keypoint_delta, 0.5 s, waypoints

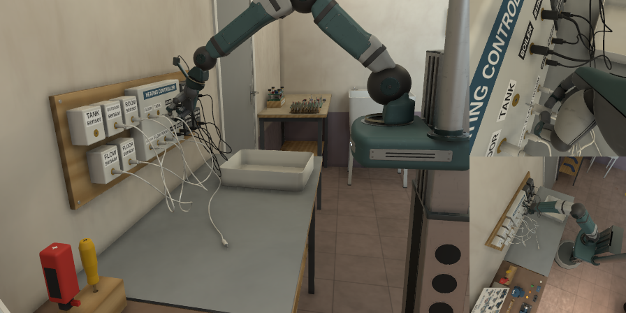R -234 225 1252, -74 59 -34, 21 68 71, 1, tips 18 34 106, 19 56 108, 6 44 63. Base. Camera 566, -2 28 96, 100 5 0

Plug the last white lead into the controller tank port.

R501499500502504503500498497t500507497i501493497m500500500 B500500500
